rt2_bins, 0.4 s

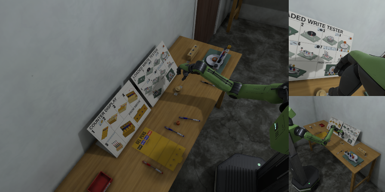R 633 -408 192, 21 2 -98, 60 -79 12, 40, tips 15 20 125, 23 74 126, 6 74 125, -10 40 66. Base. Camera 508 559 1294, 24 -55 -80, -96 -26 -11

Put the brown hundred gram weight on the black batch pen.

0 122 184 104 120 139 178 148 128 128 128 128 128 128 128 128 128 128 128 128 128 128 128
